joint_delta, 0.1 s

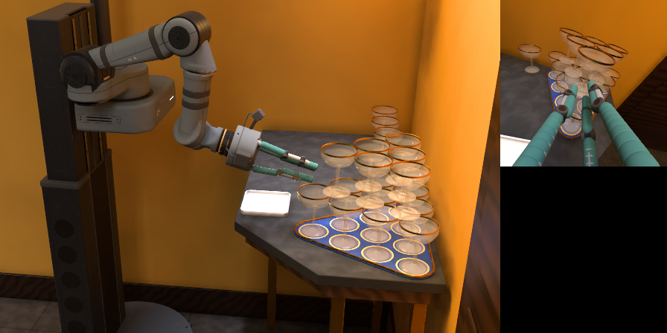R joints 102 -93 61 126 19 -97 148, 581 -185 167, 96 4 -28, 26 -49 83, 25. Torso joints 819. Base. Camera 672 -1604 801, -15 90 -40, 99 17 1

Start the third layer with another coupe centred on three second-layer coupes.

R494422501509588484517500 B500500500
